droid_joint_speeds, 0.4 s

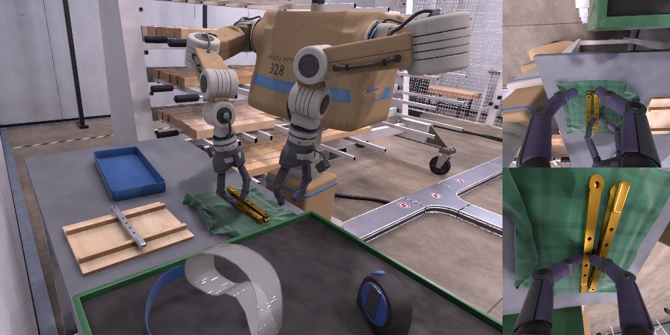R joints 83 -16 -107 57 -67 13 -10, 343 44 33, -16 15 -97, -98 6 17, 9, tips 0 -13 145, 0 12 146. L joints 96 37 -106 117 -69 1 -19, 333 209 99, -2 -14 -99, 99 -13 0, 25, tips 0 21 146, 0 -21 146. Torso joints 580. Base. Camera 904 653 459, -66 -66 -37, -72 69 5

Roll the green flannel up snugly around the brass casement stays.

[0.03, 0.01, 0.03, 0.04, -0.03, 0.00, 0.02, 0.86, 0.000, -0.007, -0.002, 0.000, 0.009, -0.001, 0.00, 0.00, 0.00, 0.00, 0.00, 0.00, 0.00, 0.80, 0.000, 0.000, 0.000, 0.000, 0.000, 0.000, 0.000, 0.000, 0.000, 0.000]
